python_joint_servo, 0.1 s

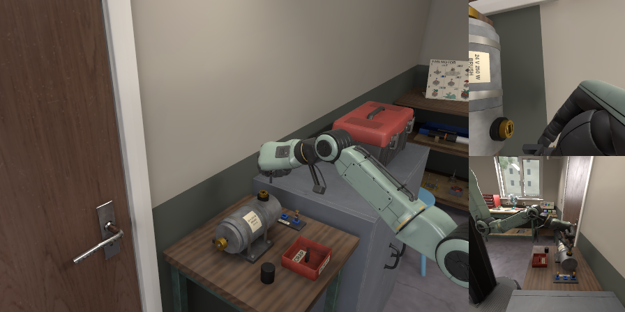R joints -7 9 106 3 -54 -57, 710 63 192, 59 -39 -70, 64 76 12, 0, tips 19 45 149, 22 66 151, 8 54 75, -14 52 68. Torso joints 773. Camera -17 660 673, 77 -49 -41, -54 -84 1
arm.servo_j([-0.114, 0.160, 1.849, 0.057, -0.950, -0.990])
arm.gripper.move(0.000)
arm.move_thumb(0.019, 0.045, 0.149)
arm.move_index(0.022, 0.066, 0.151)
arm.move_middle(0.008, 0.054, 0.075)
arm.move_ring(-0.014, 0.052, 0.068)
torso.move(0.773)

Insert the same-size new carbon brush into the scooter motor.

arm.servo_j([-0.219, 0.180, 1.820, -0.231, -0.963, -0.689])
arm.move_thumb(0.021, 0.061, 0.143)
arm.move_index(0.024, 0.049, 0.145)
arm.move_middle(0.008, 0.054, 0.076)
